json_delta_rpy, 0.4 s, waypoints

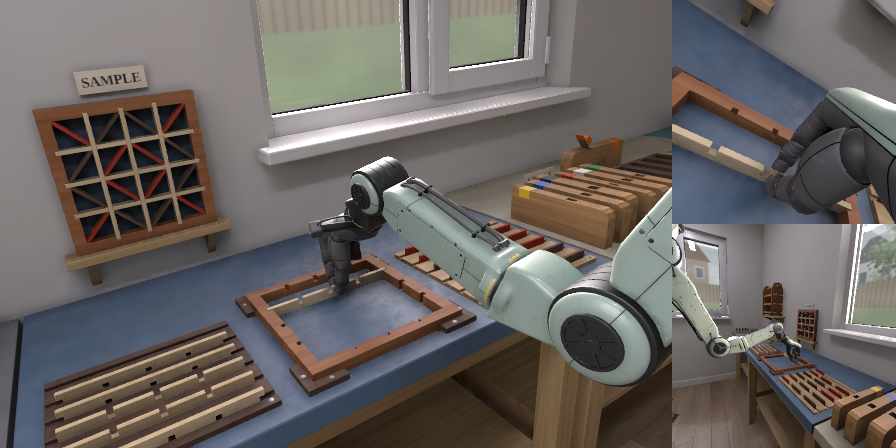R 635 -345 23, 10 -3 -99, 67 -74 9, 0, tips 20 44 149, 23 66 151, 8 54 76, -14 52 67. Base. Camera 319 378 449, 36 -86 -37, -93 -36 -9

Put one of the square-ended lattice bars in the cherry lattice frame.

{"arm": {"position": {"x": 0.1, "y": -0.1, "z": -2.1}, "rotation": {"roll": -0.1, "pitch": 0.1, "yaw": 0.0}, "thumb": {"thumb_x": 0.5, "thumb_y": -2.0, "thumb_z": 0.2}, "index": {"index_x": -0.2, "index_y": 1.8, "index_z": 0.3}, "middle": {"middle_x": 0.0, "middle_y": -0.6, "middle_z": 0.2}, "ring": {"ring_x": 0.0, "ring_y": 0.1, "ring_z": 0.0}}}
